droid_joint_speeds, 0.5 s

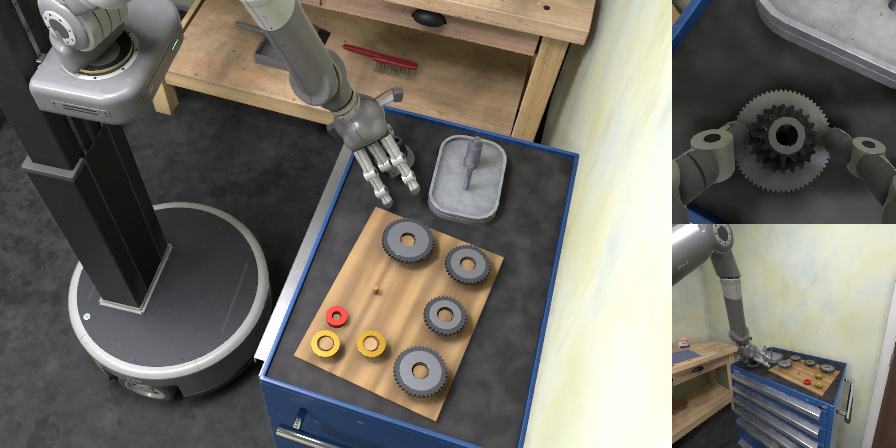R joints 16 41 21 125 10 -17 63, 623 71 31, 51 18 -84, 36 -93 3, 56, tips 0 -39 176, 30 113 167, 0 40 179, -30 117 163. Torso joints 924. Base. Camera 739 -867 1210, -13 52 -84, 97 25 0

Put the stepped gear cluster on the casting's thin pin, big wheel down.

[0.01, -0.11, 0.02, 0.02, 0.00, 0.09, -0.01, 1.00, 0.000, 0.000, 0.000, 0.000, -0.008, 0.006, 0.000, 0.000, 0.000, 0.000, -0.024, 0.016, 0.000, 0.000, 0.000, 0.000]
